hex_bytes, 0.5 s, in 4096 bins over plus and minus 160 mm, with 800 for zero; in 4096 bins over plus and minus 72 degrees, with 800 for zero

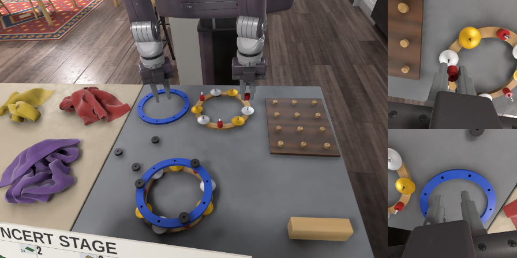R -154 485 639, 0 100 1, -96 0 -30, 28. L 119 498 625, 0 100 0, -99 0 13, 17. Base. Camera 592, -7 71 70, 99 10 0

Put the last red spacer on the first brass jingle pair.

7FB803800800800800B3473283A80C800800800DEF800800800
